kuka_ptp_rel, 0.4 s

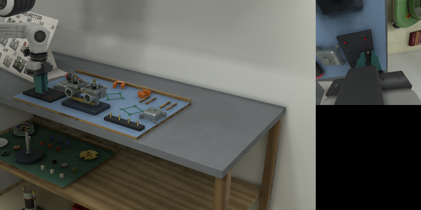R joints -99 71 111 118 -63 -81 67, 591 187 51, 0 0 -100, -100 2 0, 19. Torso joints 534. Base. Camera -581 -1080 705, 78 48 -39, 53 -85 2

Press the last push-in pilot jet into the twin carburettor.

PTP_REL {A1 -0.02, A2 -0.77, A3 1.08, A4 -0.97, A5 1.08, A6 0.88, A7 0.33}
